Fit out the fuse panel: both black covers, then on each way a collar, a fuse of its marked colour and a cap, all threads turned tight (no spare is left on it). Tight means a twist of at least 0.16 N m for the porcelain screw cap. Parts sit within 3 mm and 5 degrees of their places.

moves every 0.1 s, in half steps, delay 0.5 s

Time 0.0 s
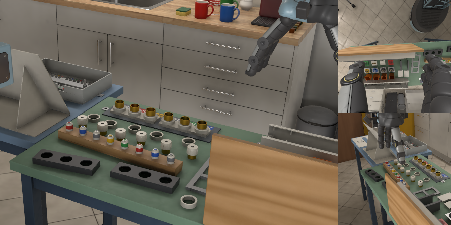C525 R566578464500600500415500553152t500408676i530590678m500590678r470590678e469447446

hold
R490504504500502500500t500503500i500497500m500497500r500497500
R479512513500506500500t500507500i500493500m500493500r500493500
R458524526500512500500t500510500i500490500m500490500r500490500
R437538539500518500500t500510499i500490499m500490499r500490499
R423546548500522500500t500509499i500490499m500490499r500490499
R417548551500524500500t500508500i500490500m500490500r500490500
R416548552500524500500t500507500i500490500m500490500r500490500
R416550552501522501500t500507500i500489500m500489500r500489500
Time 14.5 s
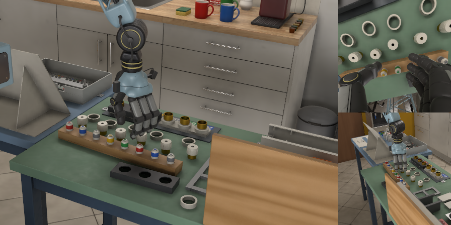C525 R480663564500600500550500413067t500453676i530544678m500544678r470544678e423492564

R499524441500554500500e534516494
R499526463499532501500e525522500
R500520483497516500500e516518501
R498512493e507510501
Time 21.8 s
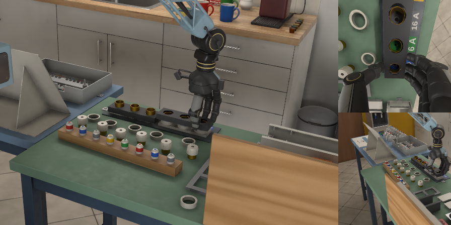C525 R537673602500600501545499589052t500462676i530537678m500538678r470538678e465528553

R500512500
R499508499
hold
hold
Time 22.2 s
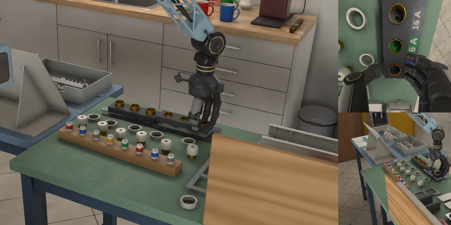C525 R537675602500600501545499589052t500462676i530537678m500538678r470538678e465530553

R499500501
hold
Rt500505499i500497499m500497499r500497499
Rt500500499i500500501m500499500r500499500
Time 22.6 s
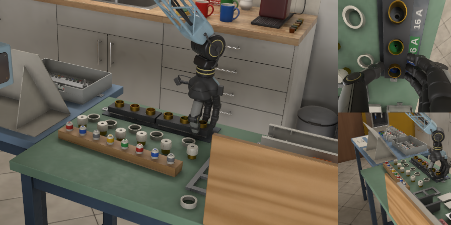C525 R537677602500600501545499589052t500462676i530537678m500538678r470538678e465531553

Rt500499500i500501500m500501500r500501500
Ri500501500m500501500
Rt500499500i500501500m500502500r500502500
Ri500502500
Rt500495500i500505500m500505500r500505500
Rt500493500i500506500m500505500r500505500
R501500499t500494500i500504500
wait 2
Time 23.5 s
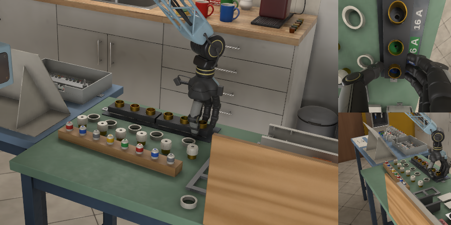C525 R537677603500600501545499589057t500460676i530539679m500540678r470540678e465531553

R501500499
hold
hold
hold
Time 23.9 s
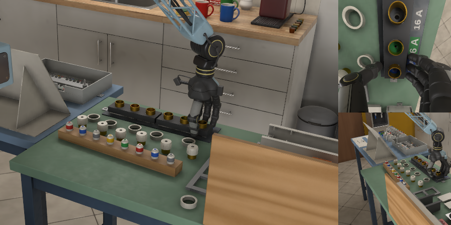C525 R537677603500600501545499589067t500453676i530544679m500544678r470544678e465531553

R500482500t500503500i500496499m500496500r500496500
R499462499500496500500t500505500i500495499m500495500r500495500
R496444493500480500500i500495500m500495500r500495500e491446497
R491440486500462500500t500505500i500496500m500496500r500496500
R488458478499440499500t500502500i500499500m500499500r500499500
R487480470497422500500t500505499i500497499m500497499r500497499
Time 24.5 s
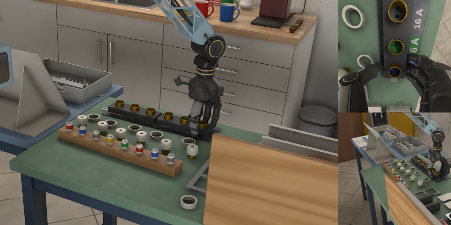C525 R537677602500600501545499589067t500453676i530544679m500544678r470544678e465530552

R484496468497414500500t500502500i500499500m500499500r500499500
R484498471500414500500t500503500i500499500m500498500r500498500
R483500469500416500500t500500501m500500501r500500501
R483500469499416501500
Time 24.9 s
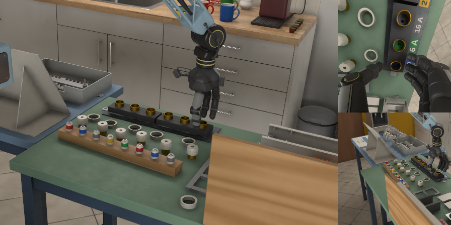C525 R536666601500600501527499596057t500458676i530539678m500539678r470539678e465518550

R483502469497414500500e522478471
R485504469500414500500e521478470
R484510471500420500500e524486470
R487516473500428500500
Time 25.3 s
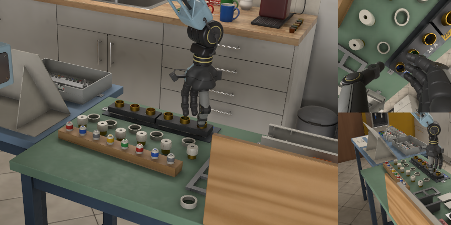C525 R532665594500600501466499594053t500461675i530537678m500537678r470538678e470511544

R490518482500444500500
R493518487500462500500
R494512492500480500500
R497508494500490500500
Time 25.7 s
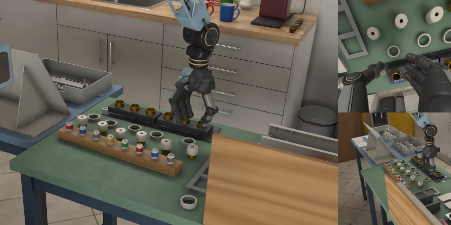C525 R529666588500600500417500557054t500460676i530537678m500538679r470538679e475507537

hold
hold
hold
hold
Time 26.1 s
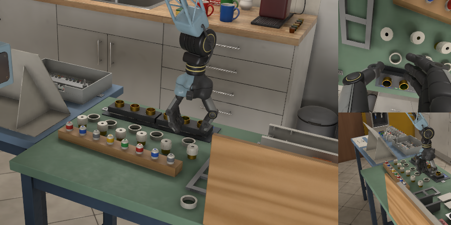C525 R527669584500600500403500523054t500460676i530537678m500538679r470538679e479507534

hold
hold
hold
R499500501
hold
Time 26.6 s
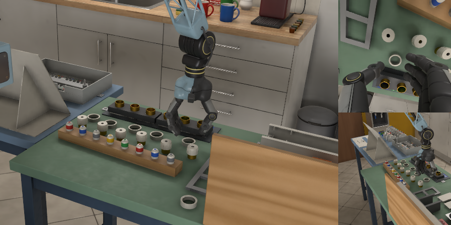C525 R527670584500600500402500520054t500460676i530537678m500538679r470538679e479508534

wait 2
R499516501
R497532503
R496540501
R499532501
R500528500
R500524500t500502500i500499501m500497500r500497500
